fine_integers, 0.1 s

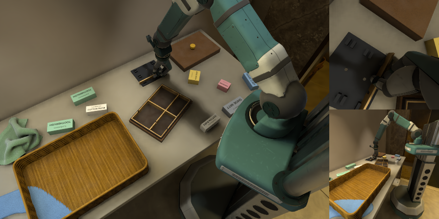R 571 -117 843, 34 50 -80, -45 -66 -60, 0, tips 37 50 119, 20 46 120, 5 40 64. Base. Camera 125 486 1704, 30 -46 -84, -84 -55 0
57123,-11698,84295,-24008,7445,-2487,0,3657,4968,11909,2016,4585,12010,515,4041,6372,0,0,0

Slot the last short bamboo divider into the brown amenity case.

56939,-11482,84935,-24062,7234,-2415,0,3196,5154,11900,2020,4521,11980,517,4043,6362,5,0,-4
